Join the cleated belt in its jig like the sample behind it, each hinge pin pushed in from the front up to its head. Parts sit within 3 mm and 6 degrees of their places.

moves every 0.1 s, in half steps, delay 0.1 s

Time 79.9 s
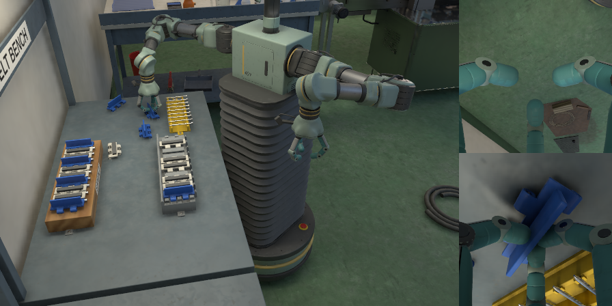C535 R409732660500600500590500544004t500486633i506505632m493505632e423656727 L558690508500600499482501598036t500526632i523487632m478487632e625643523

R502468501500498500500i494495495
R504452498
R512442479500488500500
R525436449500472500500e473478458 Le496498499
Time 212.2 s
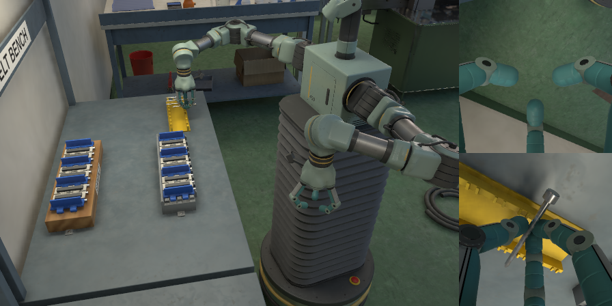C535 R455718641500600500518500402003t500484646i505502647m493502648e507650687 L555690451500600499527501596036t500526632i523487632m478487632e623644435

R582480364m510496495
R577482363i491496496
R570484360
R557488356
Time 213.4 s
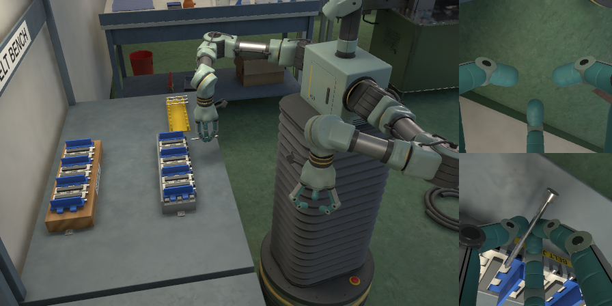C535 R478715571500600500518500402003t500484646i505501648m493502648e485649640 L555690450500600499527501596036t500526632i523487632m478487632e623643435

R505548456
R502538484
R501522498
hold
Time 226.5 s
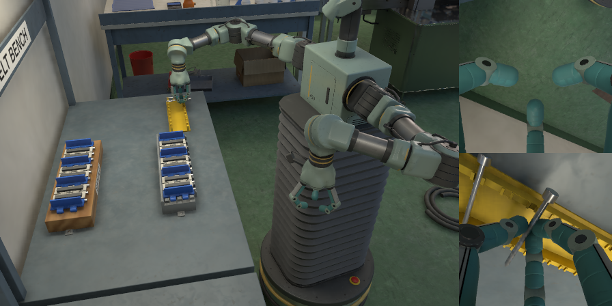C535 R447719658500600500518500402004t500483646i506501647m494502648e510650690 L555690451500600499527501596036t500526632i523487632m478487632e623643435

R583480355
R581480354
R583480355e459486451
R578482352
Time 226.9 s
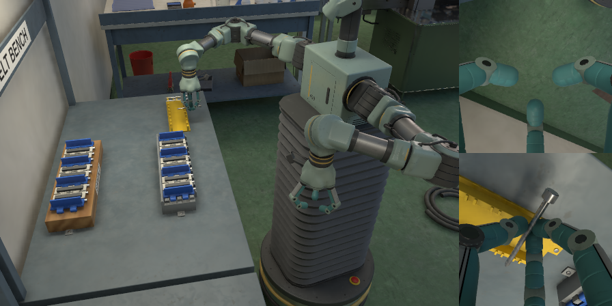C535 R461716633500600500518500402004t500483646i506501647m494502648e506649686 L555690451500600499527501596036t500526632i523487632m478487632e623643435

R572486350
R560490343
R546496341
R534500337
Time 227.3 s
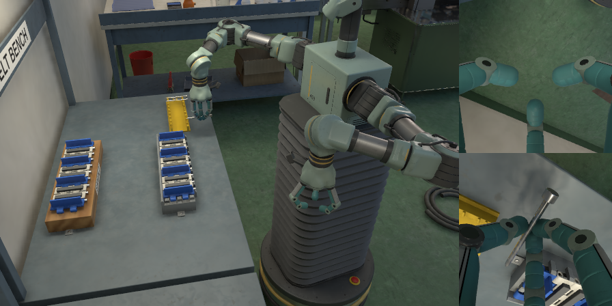C535 R472714608500600500518500402004t500483646i506501647m494502648e496647671 L555690451500600499527501596036t500526632i523487632m478487632e623643435

R523504336
R514514345e450508355
R508526360e462520366
R508538394e475528395
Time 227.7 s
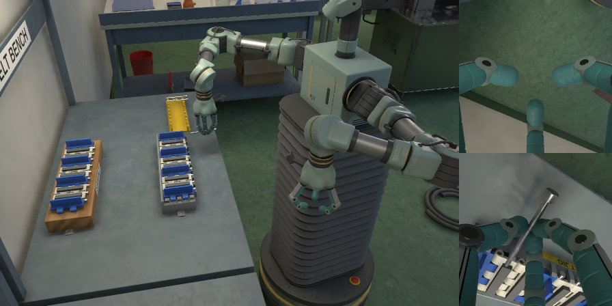C535 R476716584500600500518500402004t500483646i506501647m494502648e488648653 L555690450500600499527501596036t500526632i523487632m478487632e623643435

R504544436e487532433
R502540474
R501526496
hold
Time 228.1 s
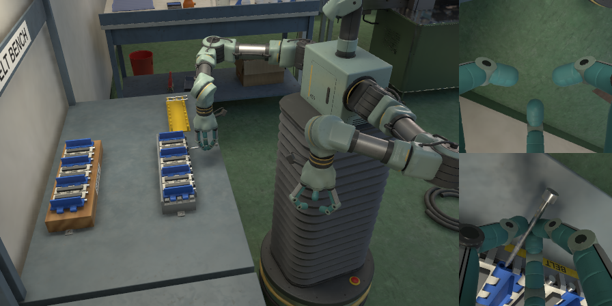C535 R477723569500600500518500402004t500483646i506501647m494502648e485653639 L555690450500600500527500596036t500526632i523487632m478487632e623643435

hold
hold
hold
hold
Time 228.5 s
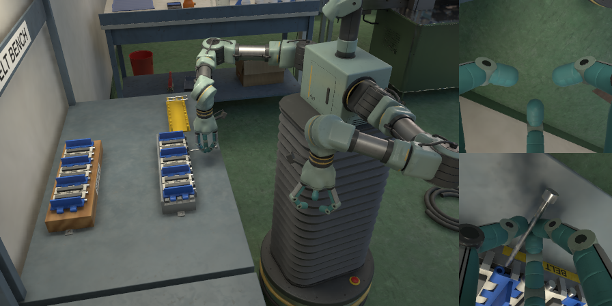C535 R477724569500600500518500402004t500483646i506501647m494502648e485653639 L555690450500600499527501596036t500526632i523487632m478487632e623643435

R501498506
hold
hold
hold
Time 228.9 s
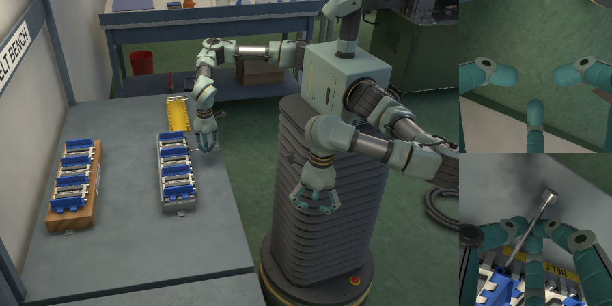C535 R477724569500600500518500402004t500483646i506501647m494502648e485653639 L555690450500600500527501596036t500526632i523487632m478487632e623643435

hold
R492500501500502503500
R482500501499504504500
R474500498
R471500499
R470498498
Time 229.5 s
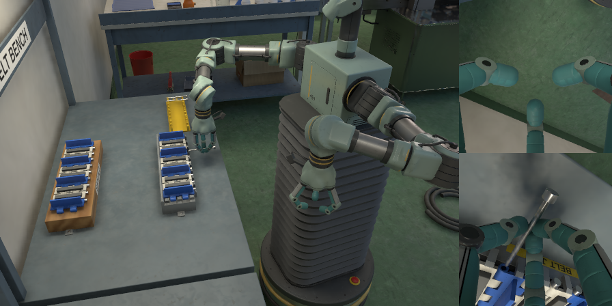C535 R473724569498600500516500401004t500483646i506501647m494502648e485654638 L555690450500600499527501596036t500526632i523487632m478487632e623643435

R468498496
R466498495
R468496496
R478496499
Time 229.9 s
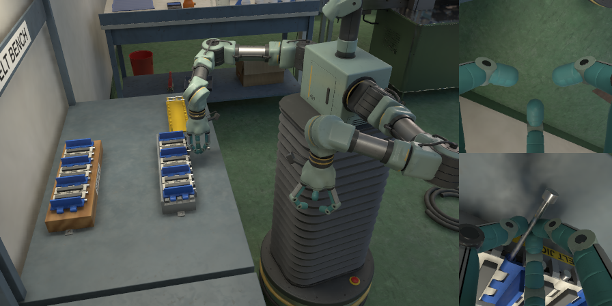C535 R468725568499600500516500401004t500483646i506501647m494502648e485654637 L555690450500600499527501596036t500526632i523487632m478487632e623643435

hold
hold
R498498503
hold
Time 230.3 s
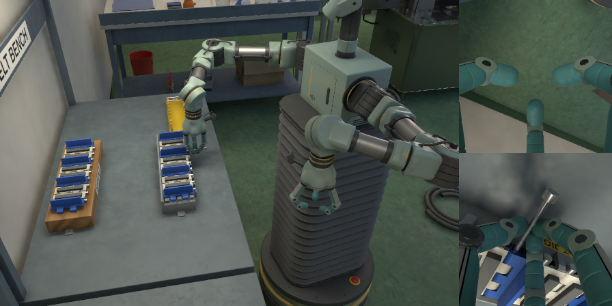C535 R466724568498600500516500401003t500483646i506501647m495502648e485653636 L555690450500600499527501596036t500526632i523487632m478487632e623643435

hold
Rt500498499i501502500m499502500
Rm500503500
Ri501503500
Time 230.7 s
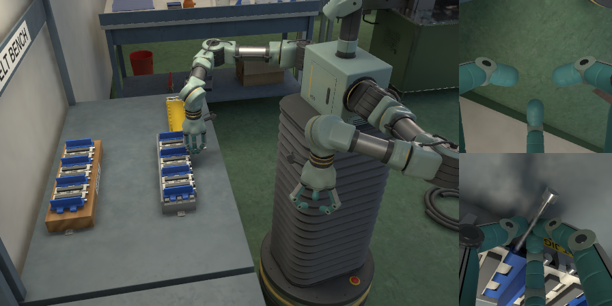C535 R466724568498600500516500401004t500483646i507502647m495502648e485653636 L555690450500600499527501596036t500526632i523487632m478487632e623643435

Rt500497500m499502500
Rt500496501m498500500
Ri498500499m497499500
Rm497498500
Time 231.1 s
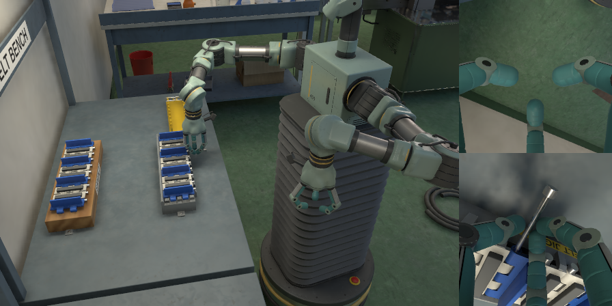C535 R466724568498600499516500401009t500479645i510504648m496505647e485653636 L555690451500600499527501596036t500526632i523487632m478487632e623643435

hold
hold
R505486504499502504500i498500499m493500499
R515474506499502509500m490501500
R540468517497500518500m489502500
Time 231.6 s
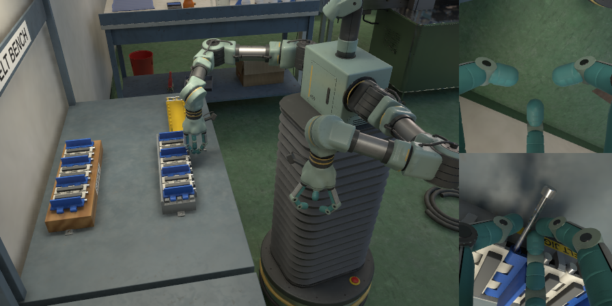C535 R466724568497600499516500401010t500478646i509504647m493503646e485653636 L555690450500600500527500596036t500526632i523487632m478487632e623643435

R567472527496498526500m494502500
R585482537494496532500t500499501m503501501
R591494539493496534500m506500501
R574510531494498532500t500498500m507499500
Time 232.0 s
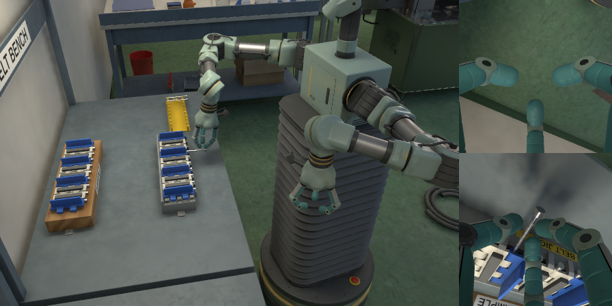C535 R478720573479598496517500402014t500477647i508504647m488505647e486650645 L555690451500600499527501596036t500526632i523487632m478487632e623643435

R553522519496500529500t500499500
R529532508
R513536502499500509500
R499526502
